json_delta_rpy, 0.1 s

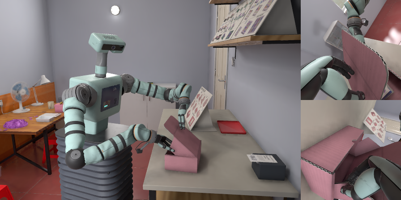R 513 -92 103, 86 0 -51, 0 100 1, 0, tips 12 25 104, 17 33 102, 4 40 101. L 516 57 177, 12 2 -99, -14 99 1, 40, tips 13 -13 105, 18 -65 105, 3 -65 105. Base. Camera 847 -1133 573, -39 90 -20, 92 40 -2

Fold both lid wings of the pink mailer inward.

{"right": {"position": {"x": -0.2, "y": 0.1, "z": -3.7}, "rotation": {"roll": 0.0, "pitch": -1.8, "yaw": 0.0}}, "left": {"position": {"x": -3.5, "y": -0.2, "z": -4.4}}}
